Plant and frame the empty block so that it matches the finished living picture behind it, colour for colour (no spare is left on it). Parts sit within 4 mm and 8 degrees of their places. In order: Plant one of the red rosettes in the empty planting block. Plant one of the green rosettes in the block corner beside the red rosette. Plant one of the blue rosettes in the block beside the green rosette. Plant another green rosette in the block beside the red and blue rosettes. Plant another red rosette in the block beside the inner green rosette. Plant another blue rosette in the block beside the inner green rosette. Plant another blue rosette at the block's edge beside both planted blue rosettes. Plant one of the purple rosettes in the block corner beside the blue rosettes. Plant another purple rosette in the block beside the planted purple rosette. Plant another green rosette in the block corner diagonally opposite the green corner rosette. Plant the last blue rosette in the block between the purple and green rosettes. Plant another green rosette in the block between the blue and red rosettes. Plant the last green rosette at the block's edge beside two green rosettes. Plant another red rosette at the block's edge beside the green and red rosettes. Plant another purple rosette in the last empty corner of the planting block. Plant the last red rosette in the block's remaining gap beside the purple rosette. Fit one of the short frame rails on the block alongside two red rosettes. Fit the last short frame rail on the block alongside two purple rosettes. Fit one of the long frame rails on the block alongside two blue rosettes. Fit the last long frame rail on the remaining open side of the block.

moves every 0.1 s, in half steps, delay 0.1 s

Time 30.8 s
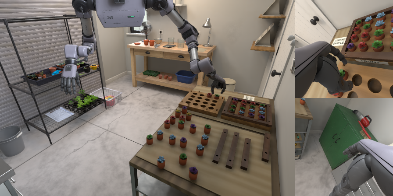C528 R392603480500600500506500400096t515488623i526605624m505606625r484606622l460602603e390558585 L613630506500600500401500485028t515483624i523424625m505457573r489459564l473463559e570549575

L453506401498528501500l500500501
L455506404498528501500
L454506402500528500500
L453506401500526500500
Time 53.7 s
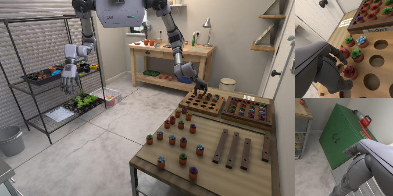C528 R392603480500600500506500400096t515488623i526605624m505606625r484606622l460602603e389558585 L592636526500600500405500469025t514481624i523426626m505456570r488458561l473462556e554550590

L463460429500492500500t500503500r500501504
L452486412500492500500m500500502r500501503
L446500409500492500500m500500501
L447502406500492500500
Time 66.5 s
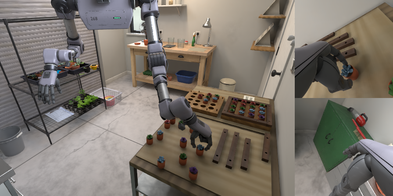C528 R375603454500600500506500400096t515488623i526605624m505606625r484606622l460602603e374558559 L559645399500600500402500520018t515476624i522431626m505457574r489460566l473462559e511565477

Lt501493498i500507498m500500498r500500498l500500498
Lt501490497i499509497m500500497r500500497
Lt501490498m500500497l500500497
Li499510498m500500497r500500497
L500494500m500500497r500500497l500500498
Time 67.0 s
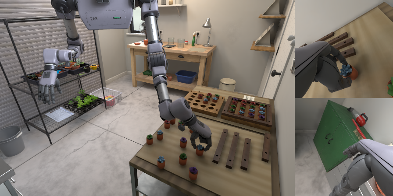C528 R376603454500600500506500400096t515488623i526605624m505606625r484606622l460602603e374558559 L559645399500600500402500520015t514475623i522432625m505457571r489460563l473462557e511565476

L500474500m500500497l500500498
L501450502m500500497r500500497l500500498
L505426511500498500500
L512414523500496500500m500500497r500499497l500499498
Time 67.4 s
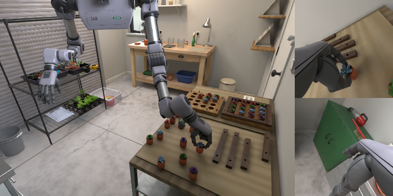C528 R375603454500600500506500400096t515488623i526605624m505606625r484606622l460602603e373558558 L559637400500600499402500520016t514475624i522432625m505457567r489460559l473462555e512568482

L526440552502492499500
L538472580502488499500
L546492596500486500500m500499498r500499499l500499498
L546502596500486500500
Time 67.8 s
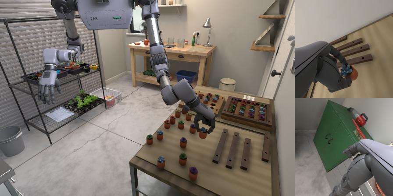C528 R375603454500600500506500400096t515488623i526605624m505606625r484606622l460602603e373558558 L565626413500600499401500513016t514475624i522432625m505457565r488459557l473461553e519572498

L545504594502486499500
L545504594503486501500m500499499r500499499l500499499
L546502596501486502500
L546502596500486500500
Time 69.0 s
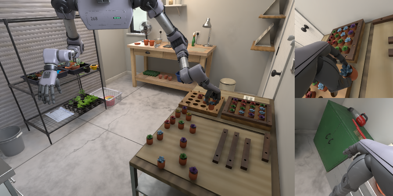C528 R376603454500600500506500400096t515488623i526605624m505606625r484606622l460602603e373558558 L595628477501600499402500481016t514475624i522432625m505455563r488457556l472460551e556546549

L545502594501486502500
L542502588502486499500
L534502572502490499500
L523502551500494500500
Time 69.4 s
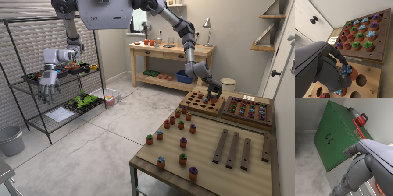C528 R376603454500600500506500400096t515488623i526605624m505606625r484606622l460602603e373558558 L605629497500600500404500471016t514475624i522432625m505455563r488457556l472460551e566530554

L513500527500496500500
hold
hold
hold
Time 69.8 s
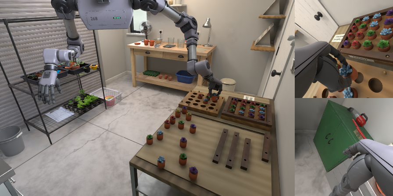C528 R375603454500600500506500400096t515488623i526605624m505606625r484606622l460602603e374558559 L607629502500600500405500468016t514475624i522432625m505455563r488457556l472460551e567527555

L502518499
L504540500
L501548502
L500546500
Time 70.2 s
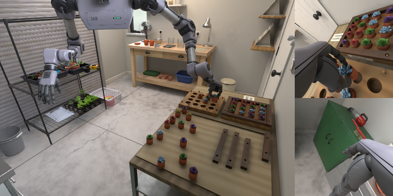C528 R375603454500600500506500400096t515488623i526605624m505606625r484606622l460602603e374558559 L608635502500600500405500468016t514475624i522432625m505455563r488457556l472460551e561537555

L498540501
L498534501
L500518500
hold
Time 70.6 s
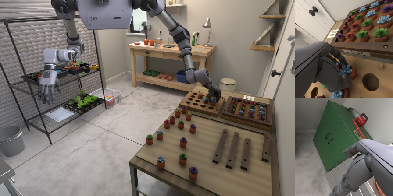C528 R375603454500600500506500400096t515488623i526605624m505606625r484606622l460602603e374558559 L608643502500600500405500468016t514475624i522432625m505455563r488457556l472460551e554545553

L500500500
hold
Lt502493499i499507498
Lt501498500i500502500
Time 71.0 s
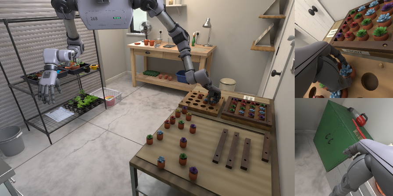C528 R375603454500600500506500400096t515488623i526605624m505606625r484606622l460602603e374558559 L607643502500600500405500468016t514475624i522432625m505455563r488457556l472460551e554545553

Lt500501500i500499500
L501502502
Lt500501500i500499500
L500500500i500499500
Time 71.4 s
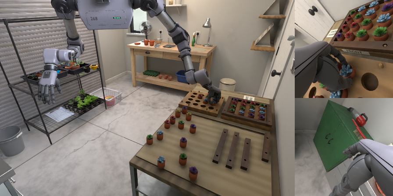C528 R376603454500600500506500400096t515488623i526605624m505606625r484606622l460602603e374558559 L608643502500600500405500468019t514477624i522431625m505455563r488457556l472460551e554545553

Lt500503500i500497500
L500496500t500504500i500496500
L502476499m500501502r500501502l500501502
L500450496t500501500i500499500m500501506r500501505l500501504
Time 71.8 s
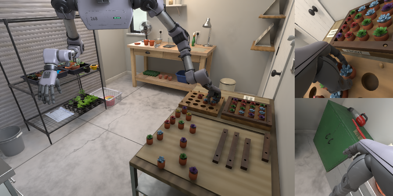C528 R375603454500600500506500400096t515488623i526605624m505606625r484606622l460602603e373558559 L608641502500600500405500468024t514480624i523427625m505455563r488458556l472460551e556543554

L484438477t500503500i500497500m500502507r500503506l500501504
L462442452m500501507r500502506l500501505
L446466429m500500506r500501505l500501504
L440492416t501502500r500500504l500501504
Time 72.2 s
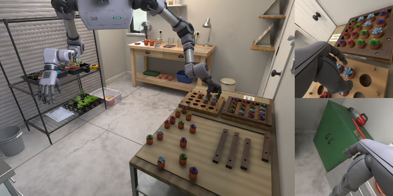C528 R376603454500600500506500400096t515488623i526605624m505606625r484606622l460602603e374558559 L601629493501600500405501468027t514483624i523424625m505457571r489460563l473462557e561538553

L433506411
L432508409m500500501
L434508408
L434508408
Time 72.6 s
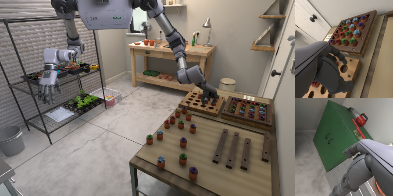C528 R376603454500600500506500400096t515488623i526605624m505606625r484606622l460602603e374558559 L586631473500600500405500468028t515484624i523424625m505456574r489460566l473462559e544559542

L432506409
L434506412
L436508413
L435508412
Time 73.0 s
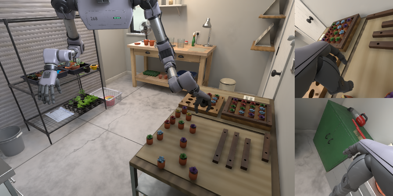C528 R376603454500600500506500400096t515488623i526605624m505606625r484606622l460602603e374558559 L571632453500600500405500468028t515484624i523424625m505456574r489460566l473462559e526571523

L435506412
L435506412
L435506410
L435506410
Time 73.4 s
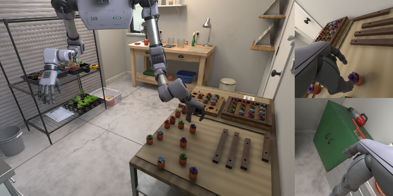C528 R375603454500600500506500400096t515488623i526605624m505606625r484606622l460602603e374558559 L557634433500600500405500468028t515484624i523424625m505456574r489460566l473462559e511574503

L435506412
L437506415
L450504431
L463504449
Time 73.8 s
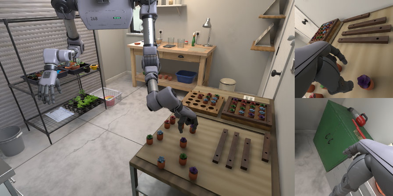C528 R375603453500600500506500400096t515488623i526605624m505606625r484606622l460602603e374558559 L544635415500600500405500468028t515484624i523424625m505456574r489460566l473462559e501570485

L479502472
L494500492
hold
hold
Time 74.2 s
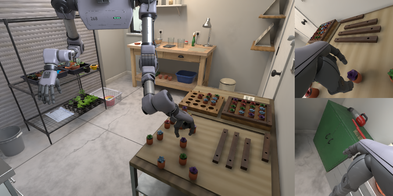C528 R376603454500600500506500400096t515488623i526605624m505606625r484606622l460602603e374558559 L541635412500600500405500468028t515484624i523424625m505456574r489460566l473462559e499568481

L501522502
L500542504t500499500i500501500
L500546504501502502500t500495500i500505500
L500538500t500492500i499508500
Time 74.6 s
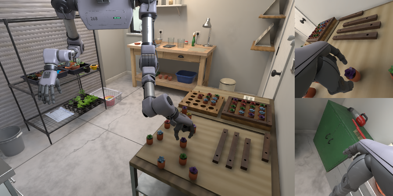C528 R375603454500600500506500400096t515488623i526605624m505606625r484606622l460602603e374558559 L541642412500600501405500469027t515483624i523425625m505456574r489460566l473462559e500567480

L500524500498500501500t500489500i499510500
Lt500497500i500503500
Lt500494499i499506498m500500498r500500498l500500498
Lt501491498i499510497m500500497r500500497
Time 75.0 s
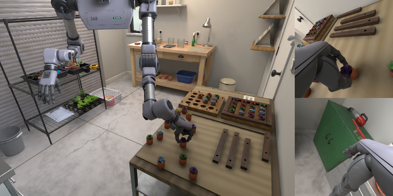C528 R376603454500600500506500400096t515488623i526605624m505606625r484606622l460602603e374558559 L541645412499600500405499469018t515477624i522431625m505456574r489460565l473462559e500567479

Lt501490498m500500497l500500497
Lt501489498i499510498m500500497r500500497
L500496500m500500497r500500497l500500498
L500476500t502489498m500500497l500500498
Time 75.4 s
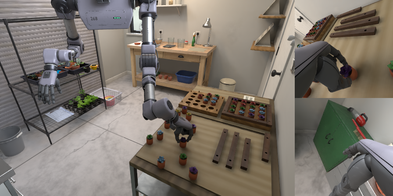C528 R376603454500600500506500400096t515488623i526605624m505606625r484606622l460602603e374558559 L541645412499600500405499469016t514475624i522432625m505456569r489460561l473462556e500567479

L502452499m500500497r500500497l500500498
L505426506
L513414518i499511497m500500497r500499497l500499498
L533438544
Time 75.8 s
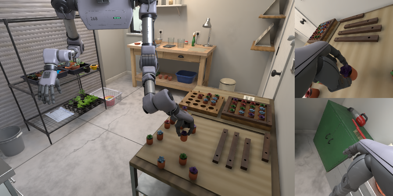C528 R375603454500600500506500400096t515488623i526605624m505606625r484606622l460602603e373558558 L542630414499600499405499469016t514475624i522432625m505456566r489460558l473462554e500570486

L552472568m500500497r500499498l500499498
L564492582
L565500584
L564502582t503490498m500499499r500498499l500499499
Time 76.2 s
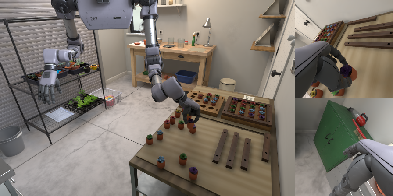C528 R376603454500600500506500400096t515488623i526605624m505606625r484606622l460602603e373558558 L555627430499600500405499469016t514475624i522432625m505456563r488459556l473461552e510574502

L562504583
L563504580
L564502582502500499500
L565502584
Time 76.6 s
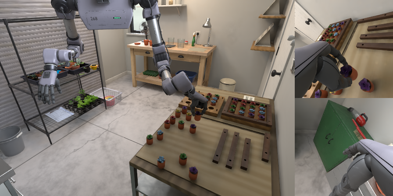C528 R375603454500600500506500400096t515488623i526605624m505606625r484606622l460602603e373558558 L569627449500600500405500469016t515475624i522432625m505455563r488457556l472460551e524572520

L562504583
L564502582
L563502580
L564502582
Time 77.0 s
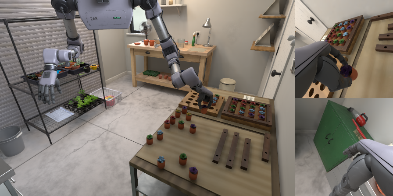C528 R376603454500600500506500400096t515488623i526605624m505606625r484606622l460602603e373558558 L583628467500600500405500469016t515475624i522432625m505455563r488457556l472460551e541562538

L561502581
L561502581499498498500
L559502578
L548502563
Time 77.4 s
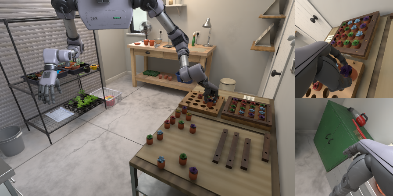C528 R375603454500600500506500400096t515488623i526605624m505606625r484606622l460602603e373558558 L596629485500600500405500468016t515475624i522432625m505455563r488457556l472460551e556545550

L533500544
L515500521
hold
hold
